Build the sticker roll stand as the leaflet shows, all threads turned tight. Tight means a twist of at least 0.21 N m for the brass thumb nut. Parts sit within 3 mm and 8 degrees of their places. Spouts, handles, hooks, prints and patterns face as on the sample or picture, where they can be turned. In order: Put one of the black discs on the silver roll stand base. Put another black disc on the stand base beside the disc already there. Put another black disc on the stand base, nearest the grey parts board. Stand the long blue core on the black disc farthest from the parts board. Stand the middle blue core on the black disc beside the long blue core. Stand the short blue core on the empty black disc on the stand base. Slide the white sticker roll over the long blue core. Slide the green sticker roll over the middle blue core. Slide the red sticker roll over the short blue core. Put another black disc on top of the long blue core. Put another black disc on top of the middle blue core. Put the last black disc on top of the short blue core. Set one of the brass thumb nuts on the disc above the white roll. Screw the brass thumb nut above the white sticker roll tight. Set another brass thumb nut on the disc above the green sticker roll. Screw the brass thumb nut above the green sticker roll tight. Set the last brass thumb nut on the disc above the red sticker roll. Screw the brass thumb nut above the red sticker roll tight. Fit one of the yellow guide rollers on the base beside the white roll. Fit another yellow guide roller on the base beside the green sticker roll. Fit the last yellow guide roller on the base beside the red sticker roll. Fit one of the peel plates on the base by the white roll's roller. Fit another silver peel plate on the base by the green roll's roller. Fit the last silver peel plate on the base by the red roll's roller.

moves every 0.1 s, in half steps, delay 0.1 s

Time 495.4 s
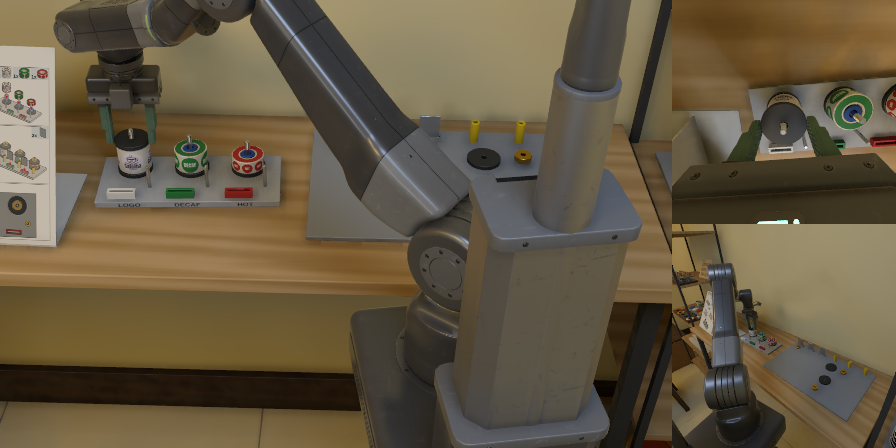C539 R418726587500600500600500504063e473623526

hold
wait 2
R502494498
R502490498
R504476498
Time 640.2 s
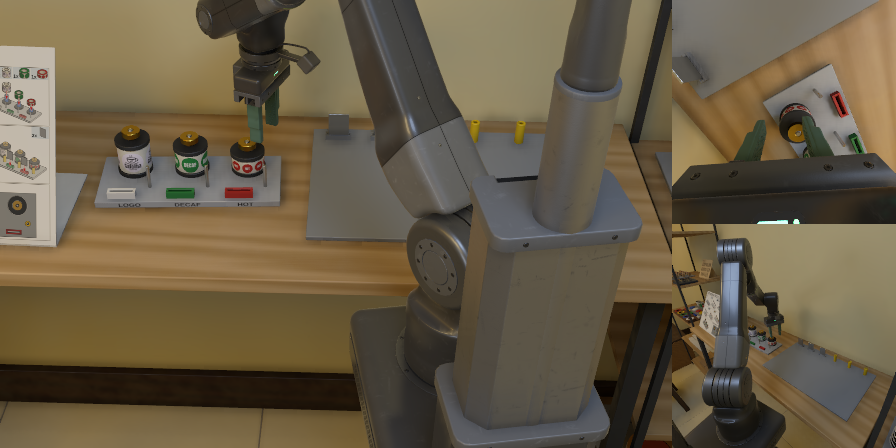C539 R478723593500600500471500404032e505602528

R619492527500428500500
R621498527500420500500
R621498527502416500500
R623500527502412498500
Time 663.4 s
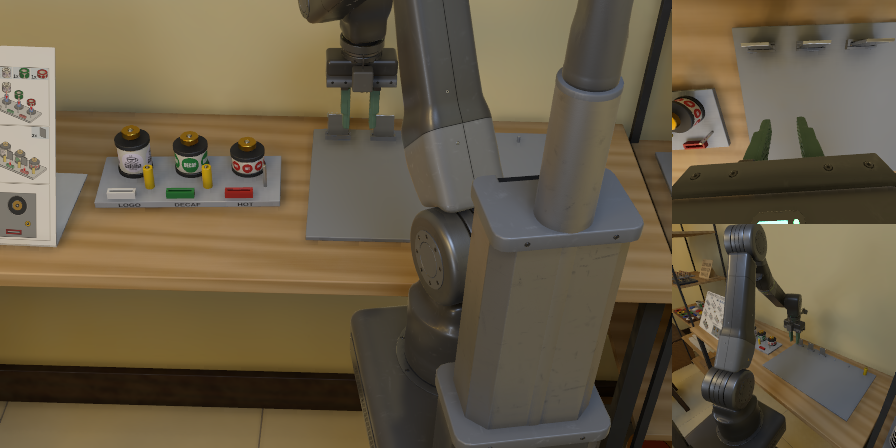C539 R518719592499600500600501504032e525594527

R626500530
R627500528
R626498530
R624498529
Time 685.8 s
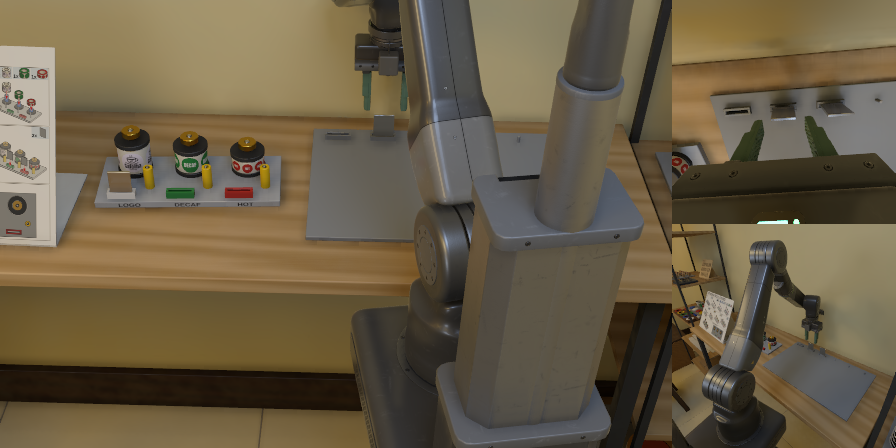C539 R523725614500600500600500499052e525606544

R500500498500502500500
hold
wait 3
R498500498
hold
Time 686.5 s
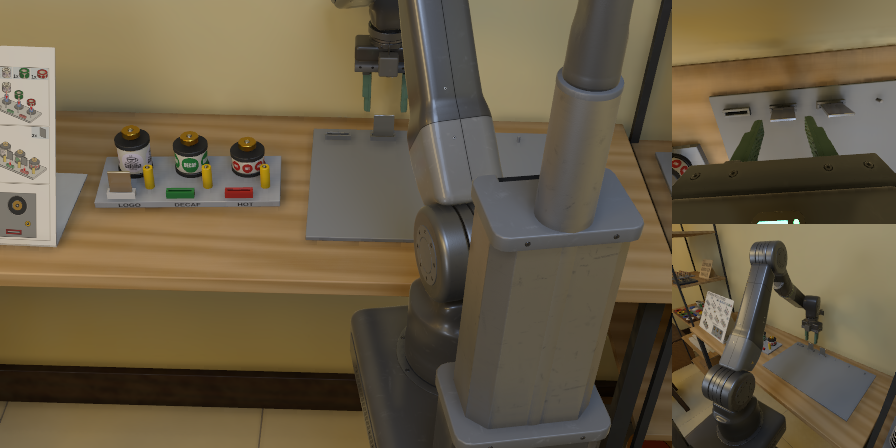C539 R523726614500600500600500498052e525606544

hold
R500498498
hold
R500500498
R500512498
R500524498502500500500
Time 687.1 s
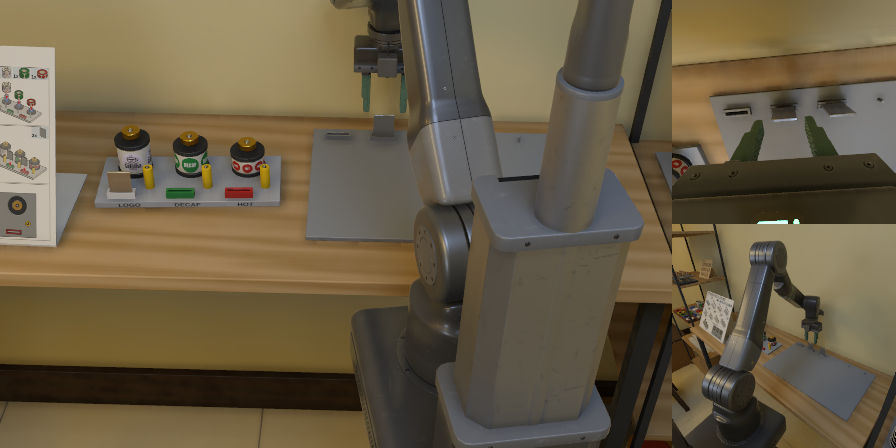C539 R523727614500600500600500498052e525607544

R500532498
R500532498
R500526498
R500516500
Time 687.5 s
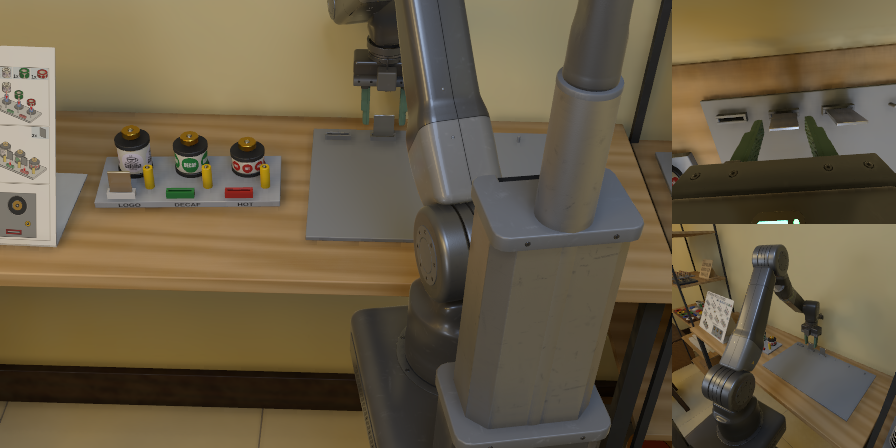C539 R523734614500600500600500498052e524610547

R500506498
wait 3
R500498498500500500460
R500498498500500500460
R500500500500500500460
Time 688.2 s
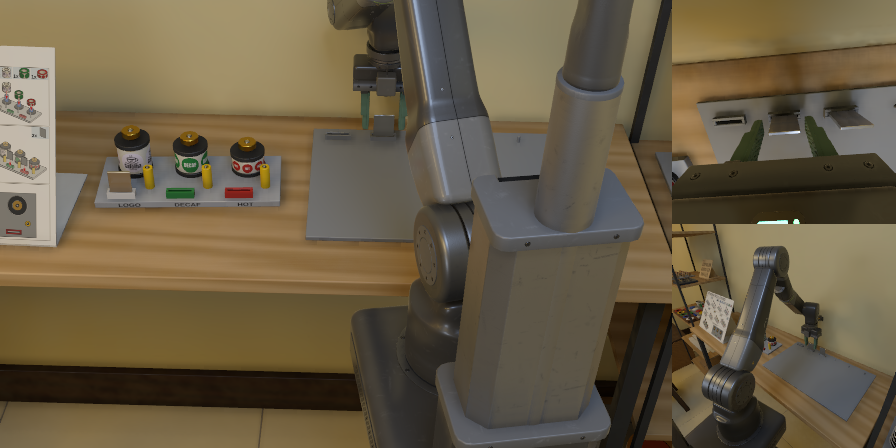C539 R523734614500600500600500498052e524610548

hold
R500498498500500500462
hold
R500496498
R502492498
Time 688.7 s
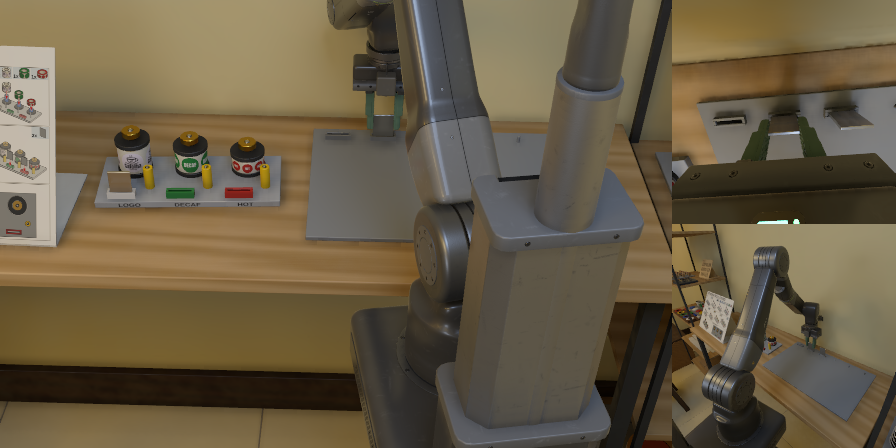C539 R523734614500600500600500498035e524610548

R502474498
R500450498
R494430496
R486420491500498500500
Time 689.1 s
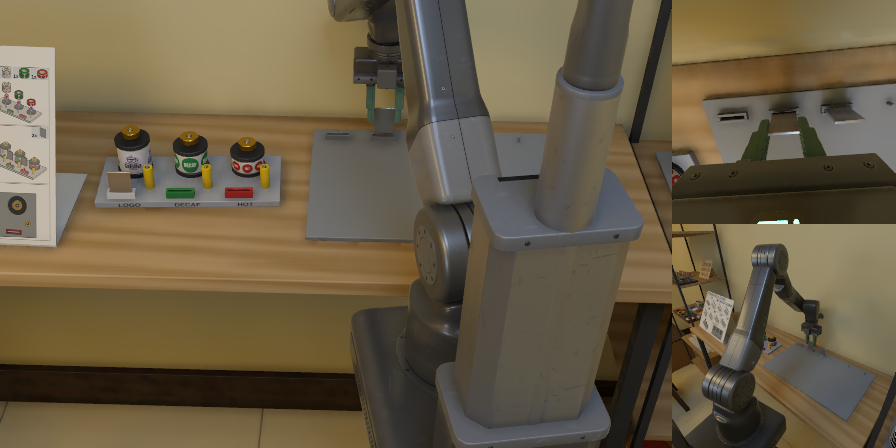C539 R523727614500600500600500498035e525606543

R465426480
R436442464
R413464451
R399482444500498500500
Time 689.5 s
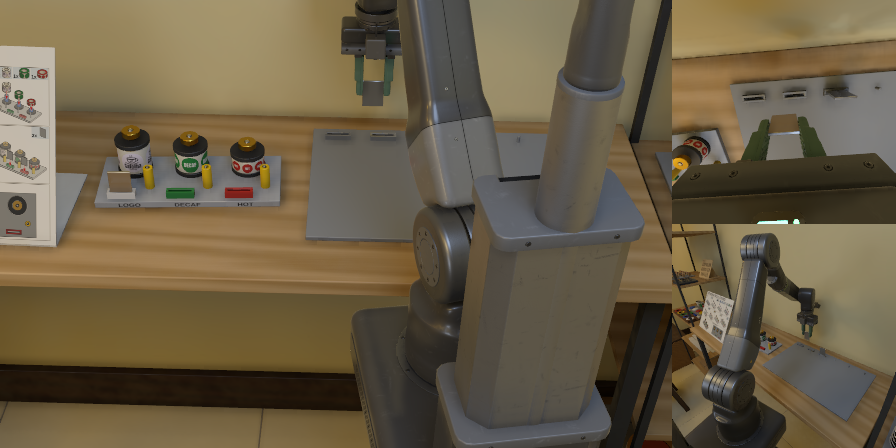C539 R513714609500600501600500499035e521599533

R393494440
R391496439498498502500
R393498440498498502500
R393500440
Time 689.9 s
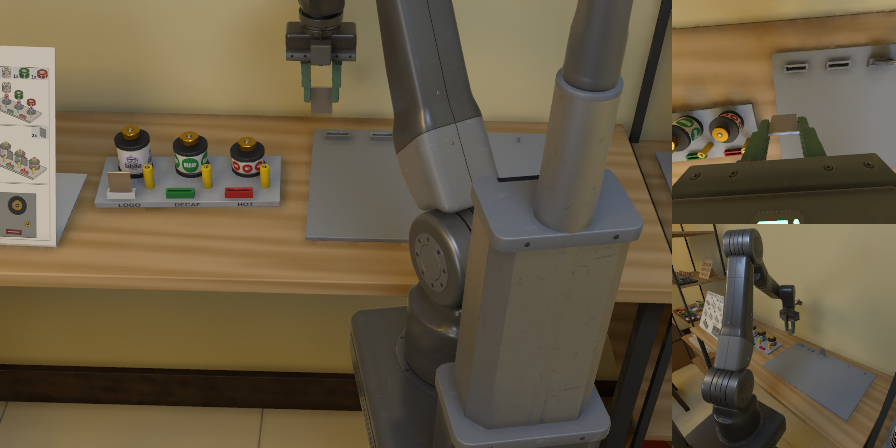C539 R490712596501600500600499500035e512597525

R393500440500498502500
R393498440
R393498442500498500500
R393502442500498500500
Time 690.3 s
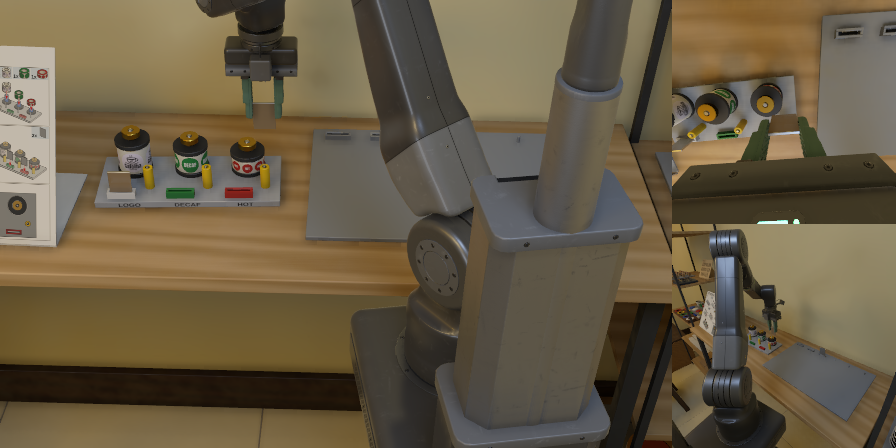C539 R467712584500600500600500502035e502598519

R395510442
R401520442498498502500
R419532451
R444544467
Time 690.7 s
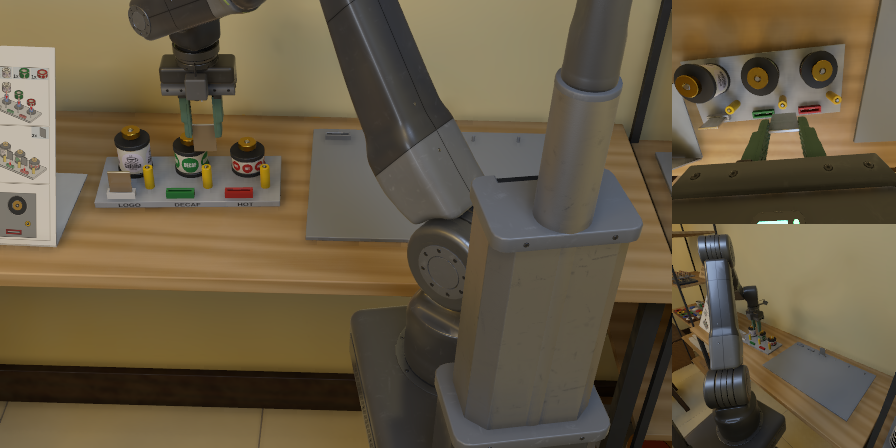C539 R445716572501600500600499503035e491602515

R469542482
R488526493
R500510498
R502502498
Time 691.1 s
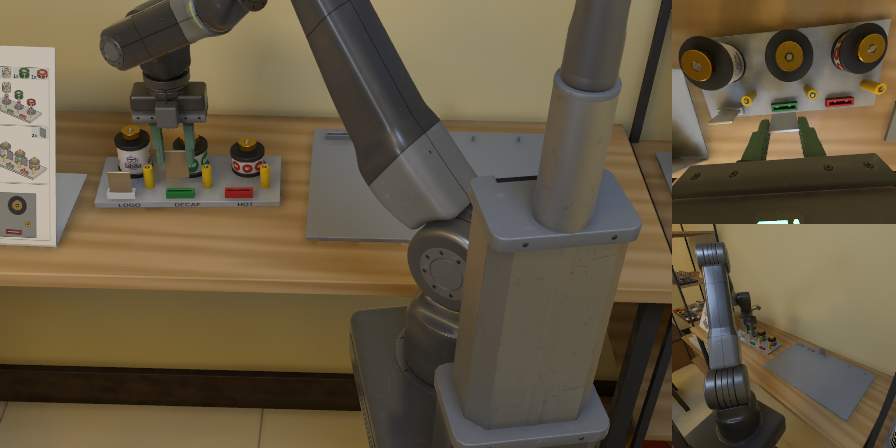C539 R439723569500600499600500503035e486605515

hold
hold
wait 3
R504498498
hold
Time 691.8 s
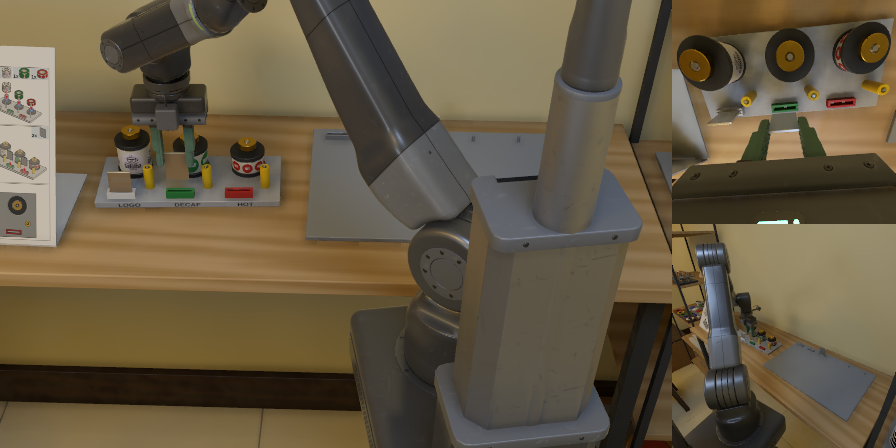C539 R439723568500600499600500503035e486605515

R504498500
hold
hold
R502508498502500500500
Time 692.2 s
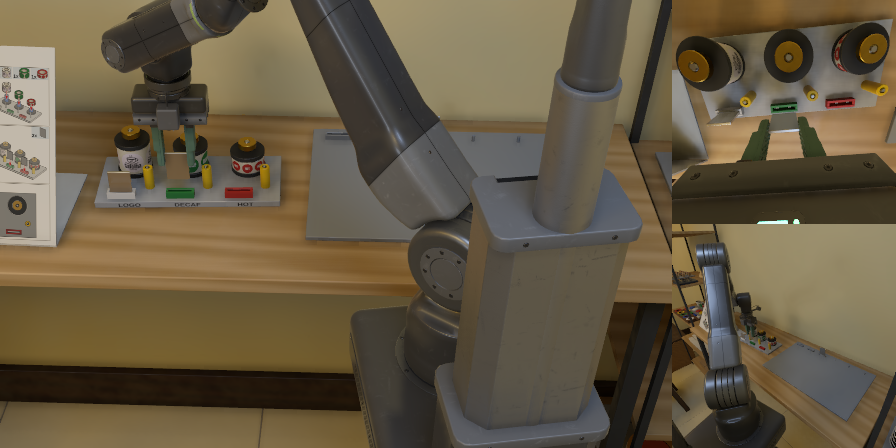C539 R439724569500600499600500503035e486605516

R504520496504500500500
R502526496504500500500
R502524498504500500500
R502522500
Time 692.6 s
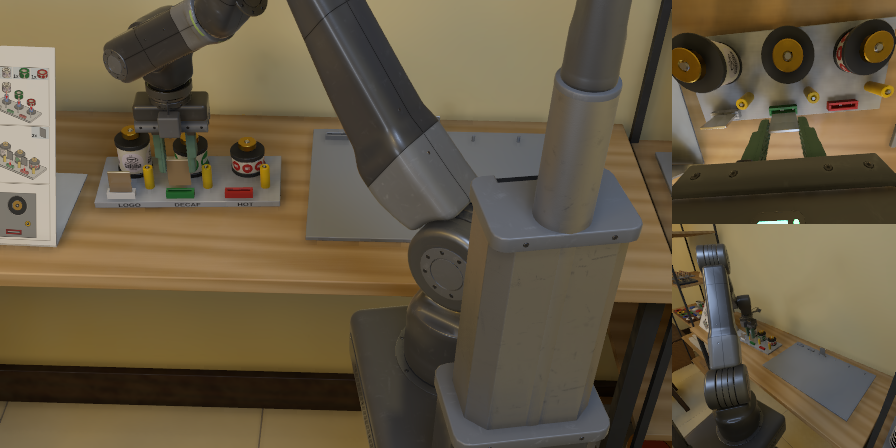C539 R439728568500600502600500503035e484607516

R502520500
R502518498
R502514498
hold
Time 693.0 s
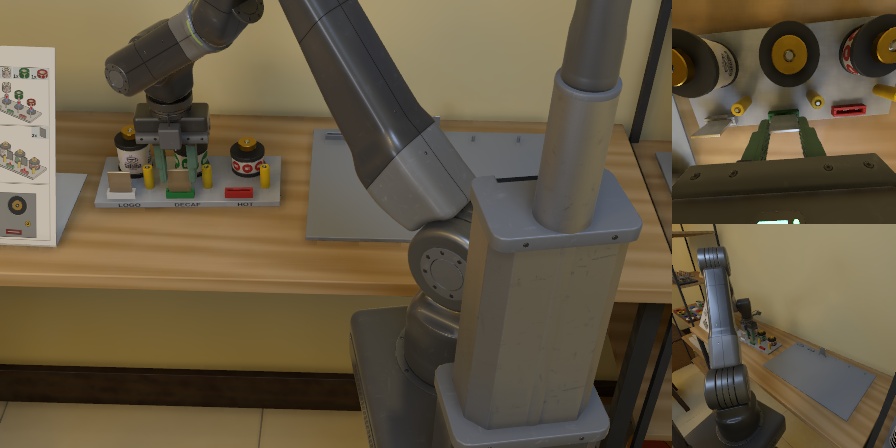C539 R439732568500600502600500503035e483609517

hold
R502502500500500500517
hold
hold
hold
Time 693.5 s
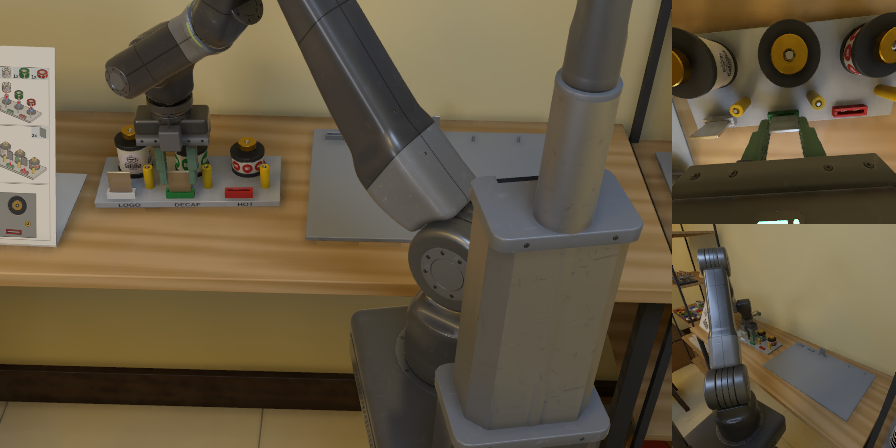C539 R439732568500600502600500503045e482609517

R502500498
hold
R502494498
R502488498
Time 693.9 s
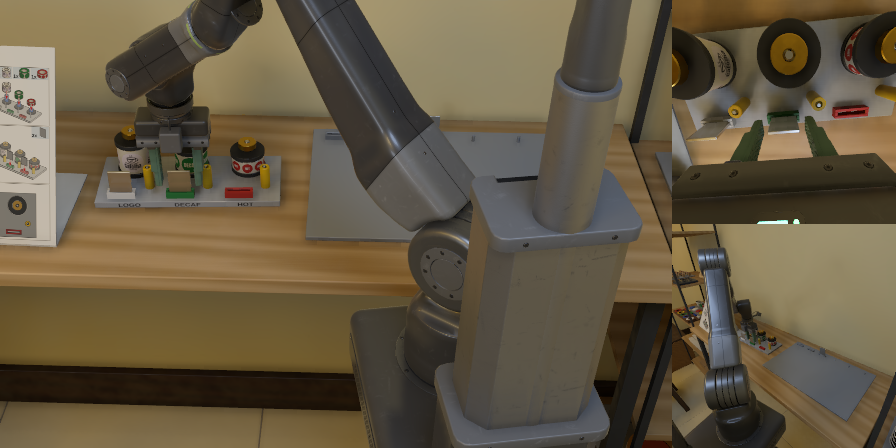C539 R439733568500600502600500503052e482609517

R504474500
R508454500
R527442510
R559444524
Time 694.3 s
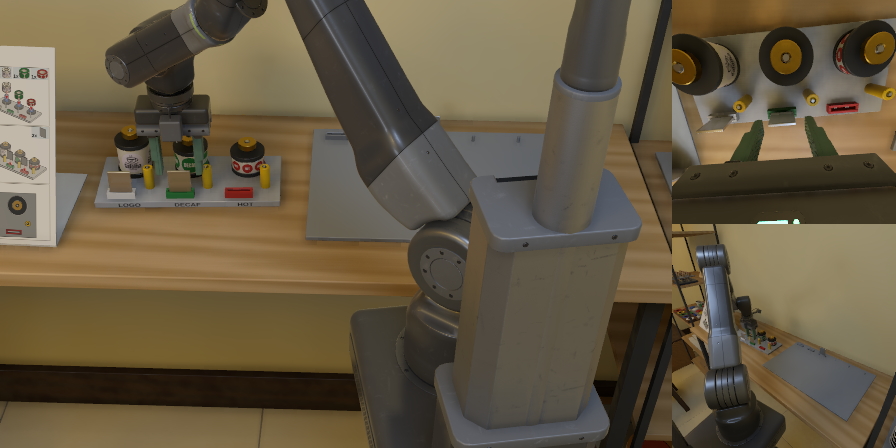C539 R441725569500600502600500503052e487604515

R588458537
R608476544
R617490547498502500500
R619496549
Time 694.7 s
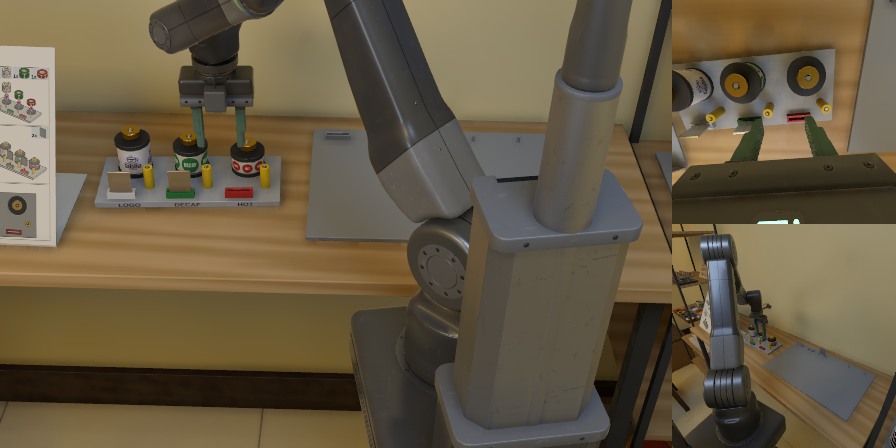C539 R463719578500600502600500503052e499599518

R619498551500502500500
R619498549
R619498549500502498500
R617498549500502498500
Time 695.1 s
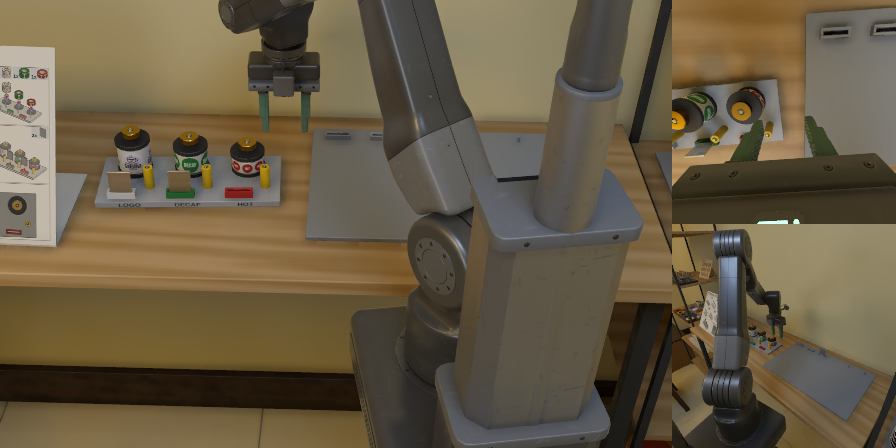C539 R488719589500600501600500502052e511597525

R617500549500502500500
R619500549500502500500
R619498549
R619498549500502498500
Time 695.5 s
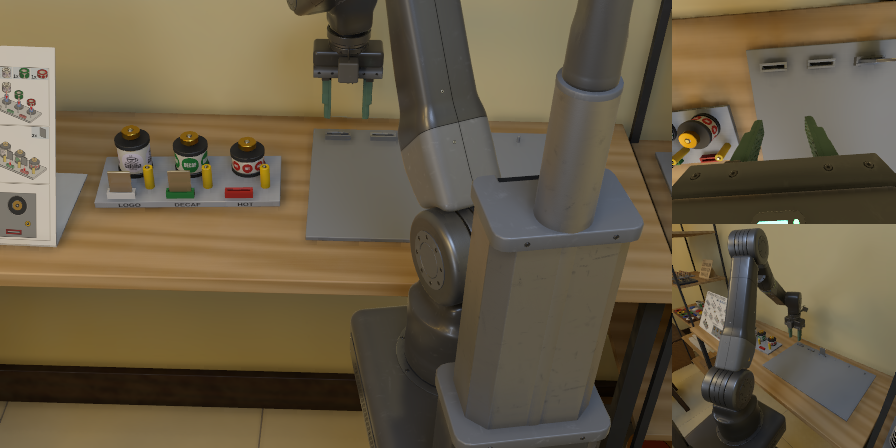C539 R513719600499600501600501500052e522598532

R617500549
R615506549500502498500
R602514542
R580526533500502500500
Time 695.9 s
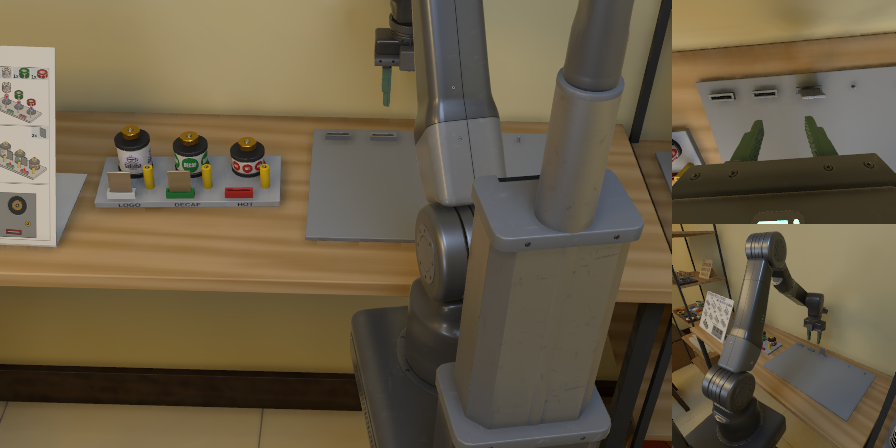C539 R537720611500600500600500499052e532602540

R551530521
R523522509
R506512500
hold
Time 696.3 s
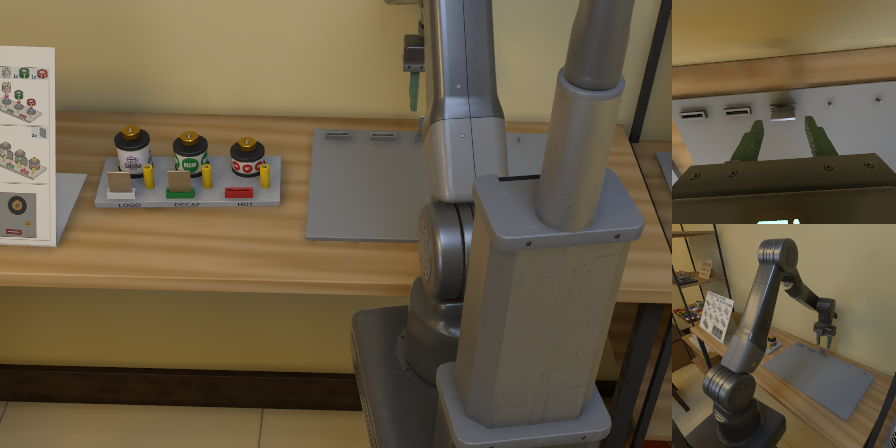C539 R544725614500600500600500498052e535605545

hold
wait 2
R498498498
R496498498
hold
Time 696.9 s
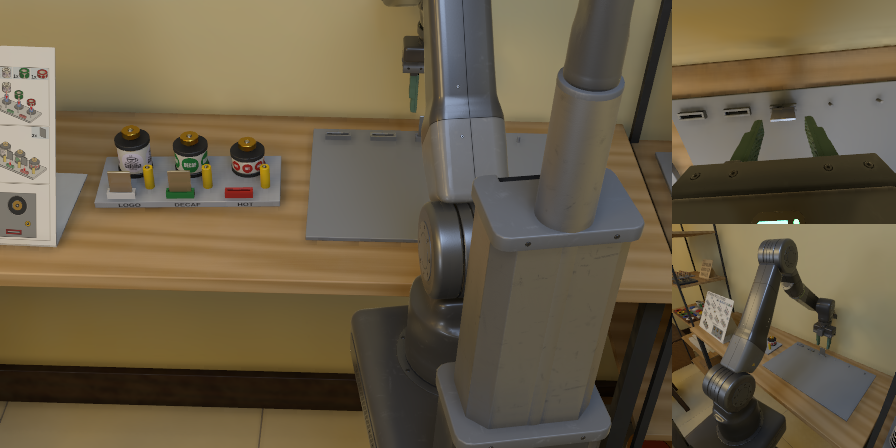C539 R543725614500600500600500498052e535605544

hold
hold
R500512498
R498526498
R498536498
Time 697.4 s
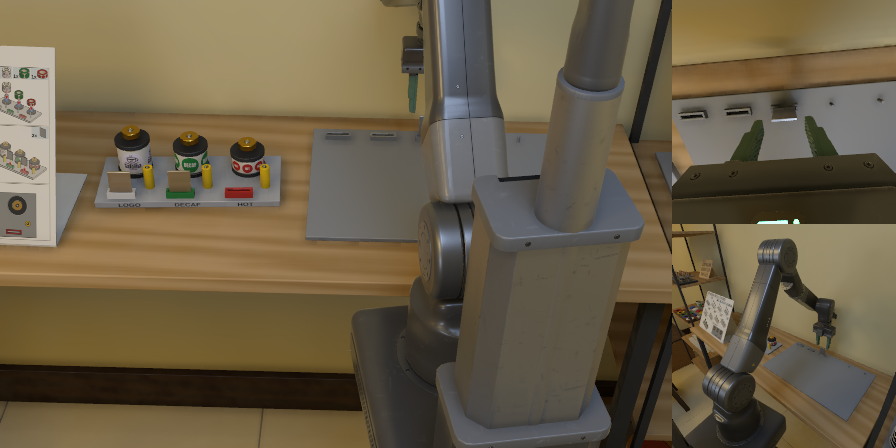C539 R543727613500600500600500498052e535606546

R500534498
R500526498
R500518498
hold
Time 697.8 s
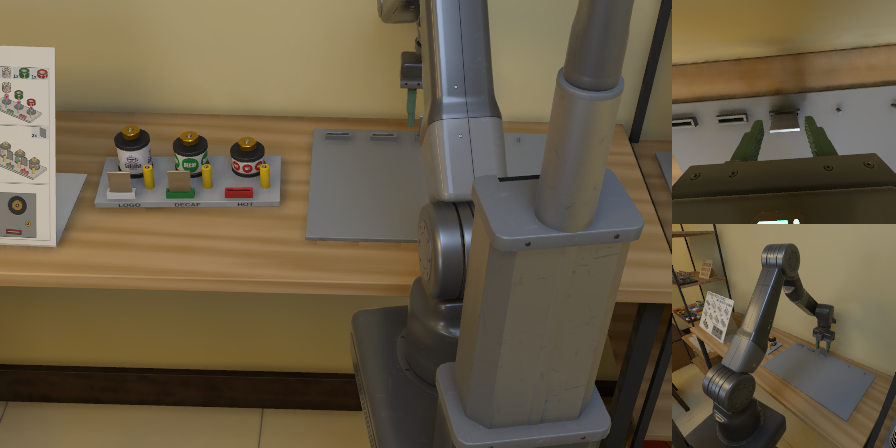C539 R543734613500600500600500498052e534609549

hold
hold
hold
R500498500500500500460
R500498500500500500460
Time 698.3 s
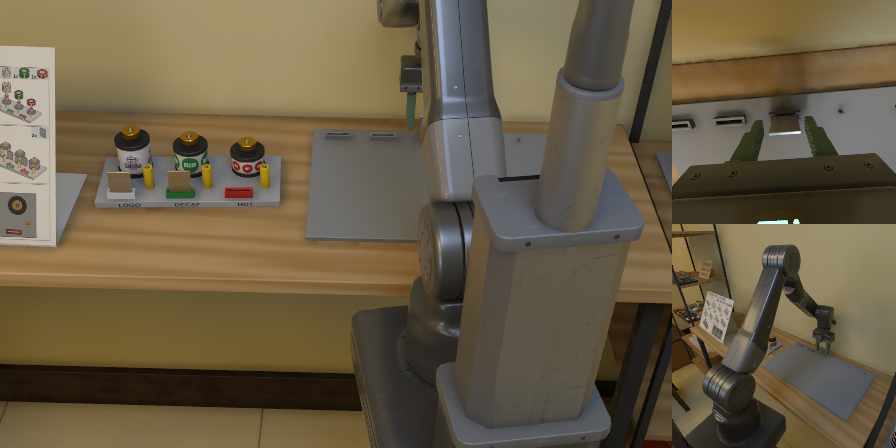C539 R543735614500600500600500498052e534609549

R500500498500500500460
hold
R500498498500500500460
R500498498500500500490
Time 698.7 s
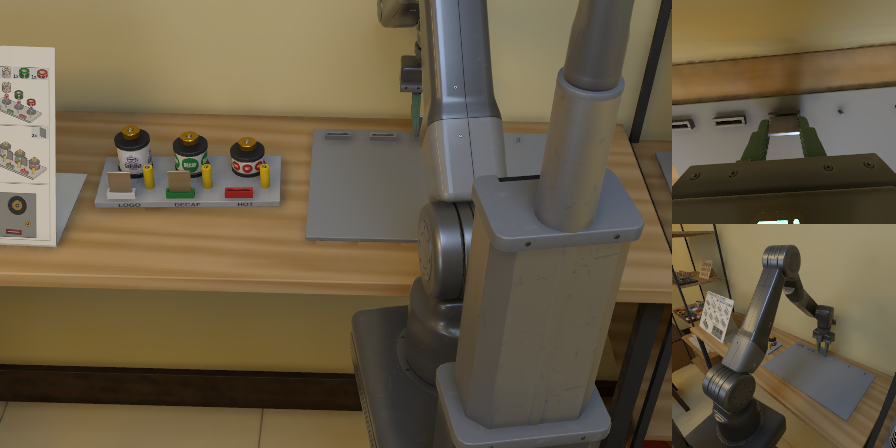C539 R543735614500600500600500498035e534609549

R500498498500500500490
R500494498500500500490
R500484498
R498462498
R492440494
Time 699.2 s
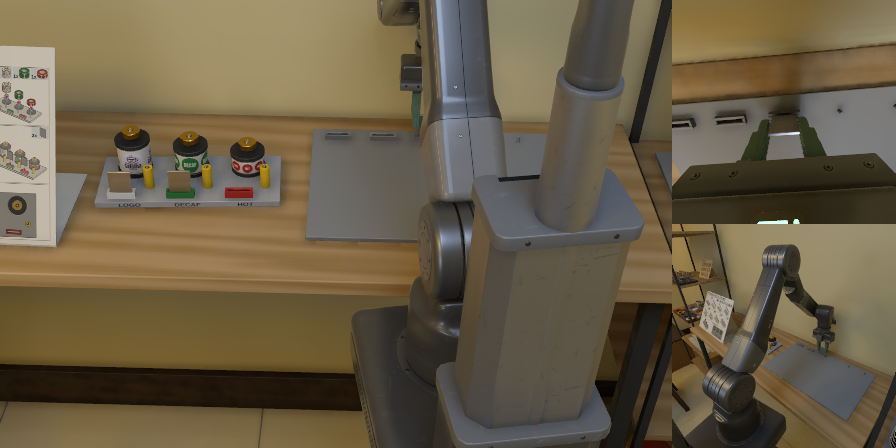C539 R543733613500600500600500498035e535608547

R471428482
R448428469500498500500
R423444455
R405466446500498500500
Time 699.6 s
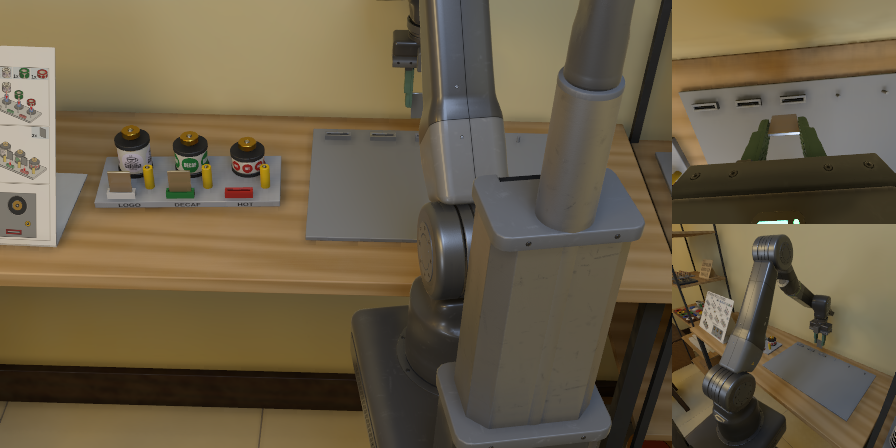C539 R535718609500600500600500499035e531599536

R395486440500498500500
R392494437500498500500
R391498439
R393500440498498502500
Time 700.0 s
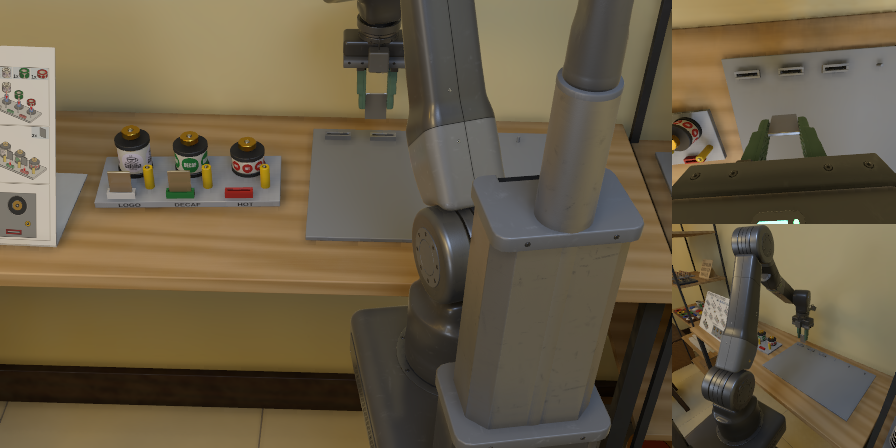C539 R513715597501600501600499500035e521595527

R393500438498496502500
R393498438
R391498437500498502500
R393502440500498502500
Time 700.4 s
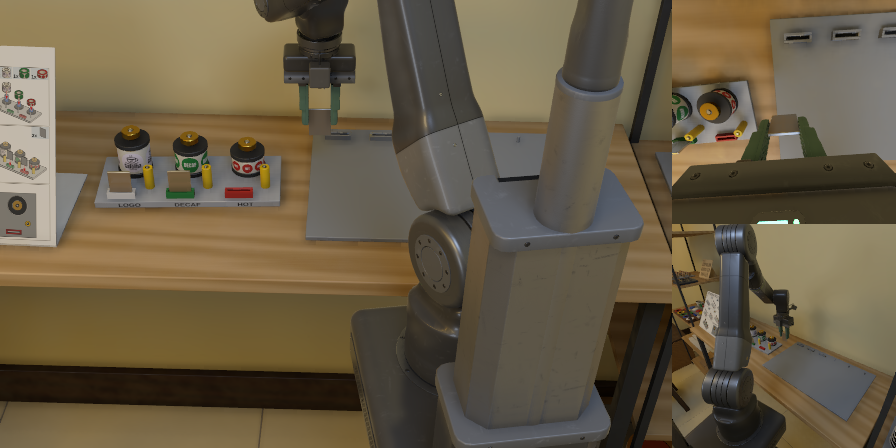C539 R490715584501600500600499502035e512594519

R395508442
R401516444500498500500
R423528455
R448534469
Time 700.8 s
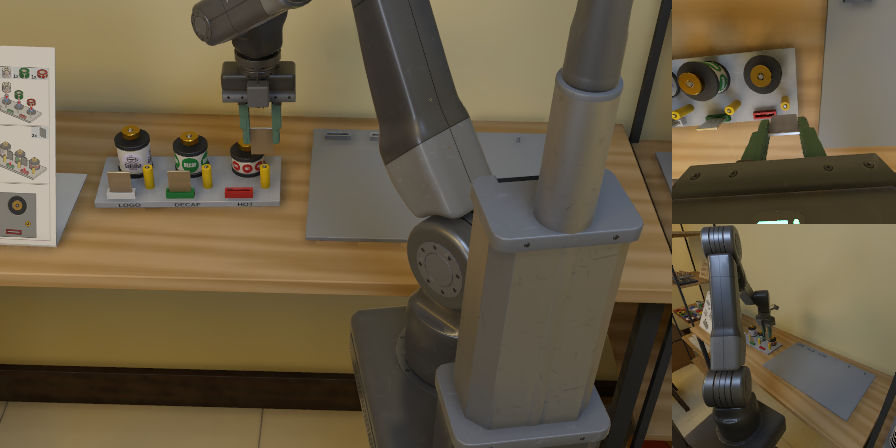C539 R468718572501600500600499504035e501596515

R475528484
R492516494
R502506498500500502500
hold
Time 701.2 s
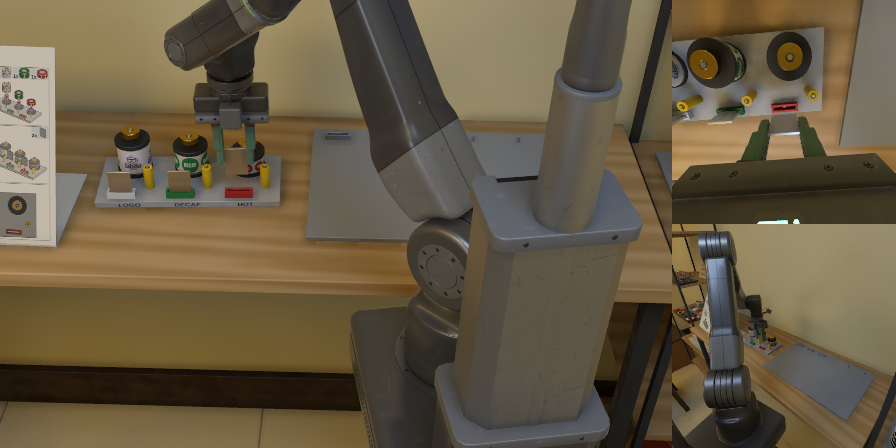C539 R462723569500600500600500504035e498598515

hold
R502498498
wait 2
R504498498
hold
R504498500
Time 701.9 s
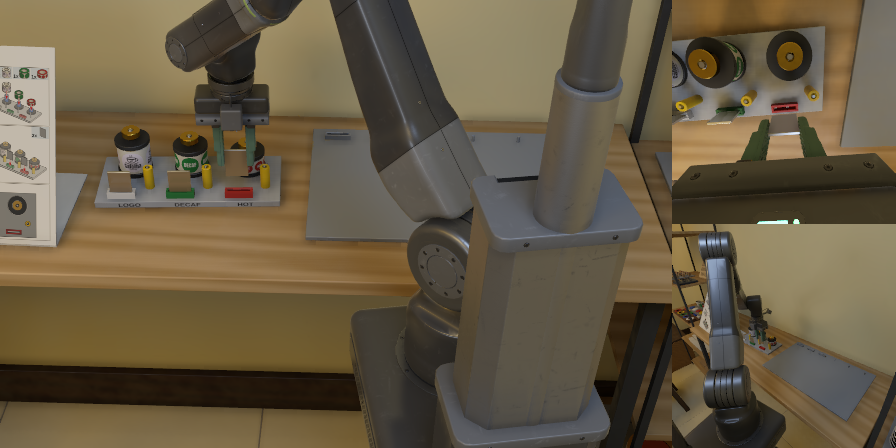C539 R463724569500600500600500504035e498598515

hold
hold
hold
R502510498
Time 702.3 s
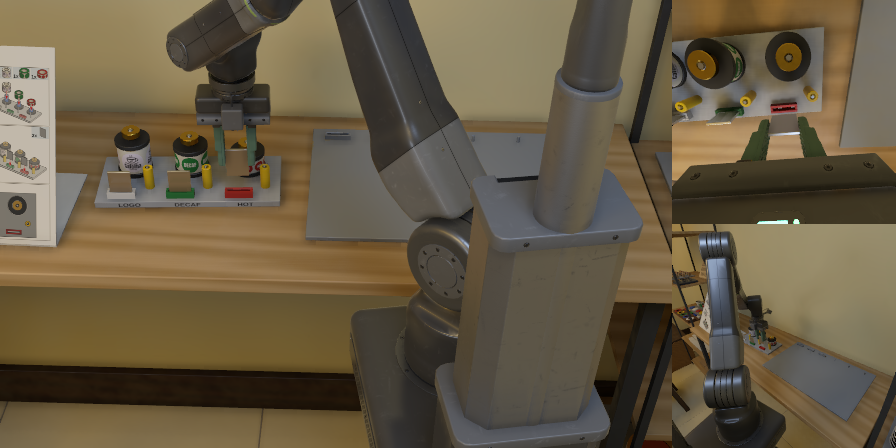C539 R463724569500600500600500504035e498598516

R502522496502500500500
R502530496
R502532498502502500500
R502528500
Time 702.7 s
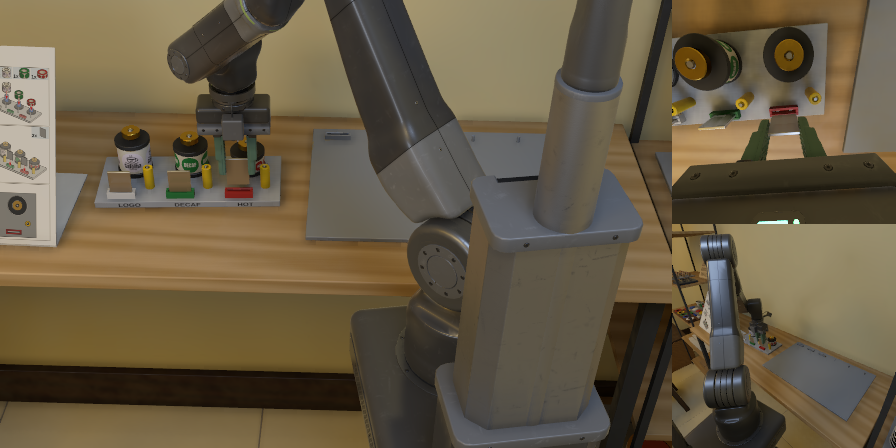C539 R463730569500600501600500503035e495600518

R502520500
R502514498
R504512498
R502506498
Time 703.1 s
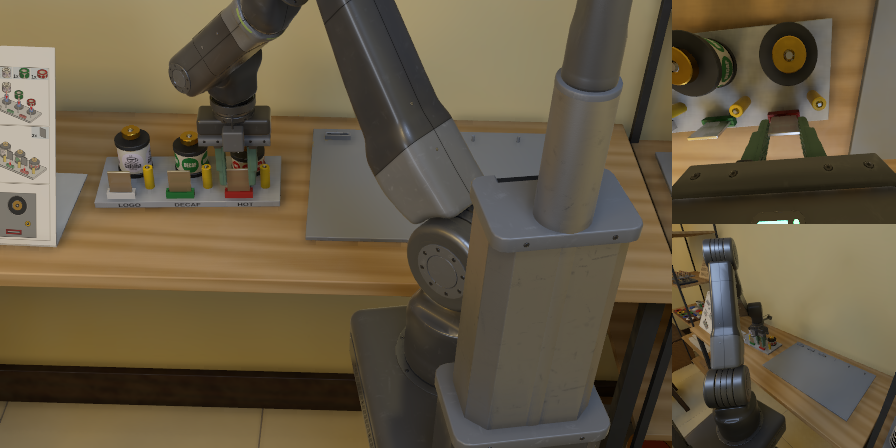C539 R463734569500600501600500503035e493602519

hold
R502500498
hold
R502500498500500500517
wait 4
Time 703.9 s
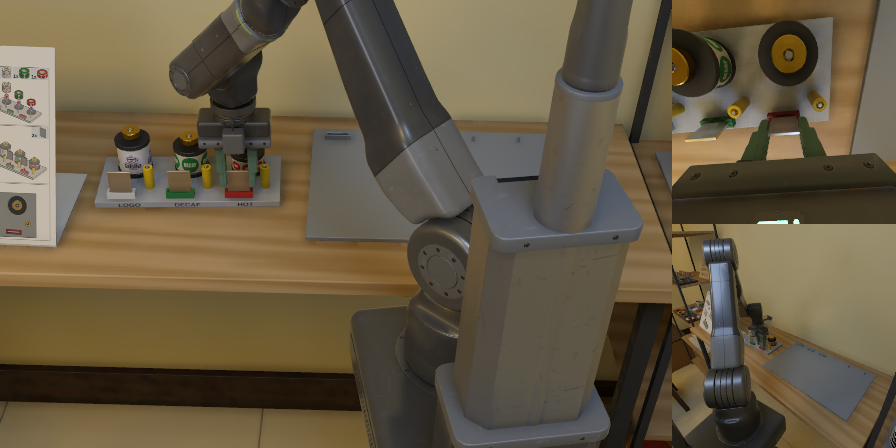C539 R463734569500600501600500503041e493602519

hold
hold
R502494500
R502486500
